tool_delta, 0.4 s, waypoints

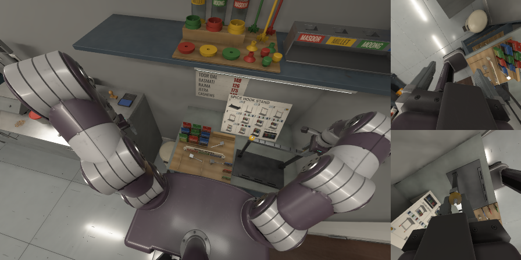R 577 699 303, 0 100 2, -49 2 -87, 27. L -336 591 331, -1 100 0, 81 0 59, 94. Base. Camera 982, 0 85 53, 100 0 0

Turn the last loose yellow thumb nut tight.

R503503500500501548473 L499500499500500500500 B500500500
